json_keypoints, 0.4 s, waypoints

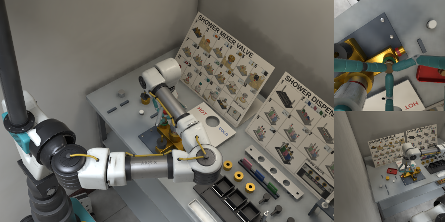R 497 -120 69, 0 0 -100, 89 46 0, 12, tips 0 -12 167, 11 7 167, -11 6 167. Camera -202 -833 1417, 43 44 -79, 75 -66 4
{"arm": {"points": [497.0, -119.8, 188.9, 482.9, -127.3, 68.9, 511.4, -112.7, 68.9], "thumb": [0.0, -11.9, 166.8], "index": [10.9, 6.6, 167.2], "middle": [-10.8, 6.5, 167.4]}}

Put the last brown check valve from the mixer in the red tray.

{"arm": {"points": [525.3, -98.5, 192.1, 517.1, -104.3, 72.2, 533.4, -92.7, 72.1], "thumb": [0.0, -8.0, 164.6], "index": [5.0, 2.5, 164.2], "middle": [-4.8, 3.4, 164.3]}}
